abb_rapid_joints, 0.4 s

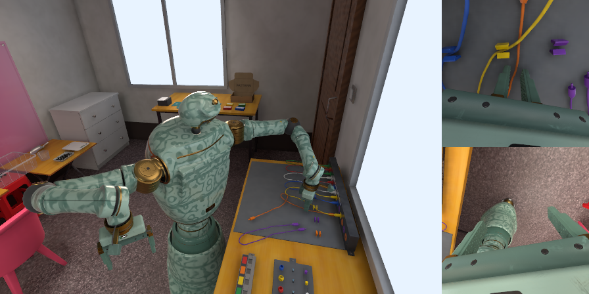R joints 72 109 -39 132 -111 124 -173, 298 -427 259, 0 1 -100, -36 -93 -1, 110. L joints 100 63 -109 106 107 -83 81, 476 340 19, -1 0 -100, 23 -97 0, 20. Torso joints 233. Base. Camera 825 -556 860, -63 61 -48, 71 70 -5
T_ROB_R: MoveAbsJ [72.3,108.7,-38.8,131.9,-110.7,123.9,-172.8], vmax, fine, tool0;
T_ROB_R: g_MoveTo 110.0;
T_ROB_L: MoveAbsJ [100.0,63.1,-108.8,105.7,107.3,-83.4,81.1], vmax, fine, tool0;
T_ROB_L: g_MoveTo 19.5;
Set_torso [232.8];
Set_base [0.0,0.0,0.0];

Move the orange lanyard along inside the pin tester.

T_ROB_L: MoveAbsJ [99.1,62.5,-108.9,105.3,105.9,-82.5,81.2], vmax, fine, tool0;
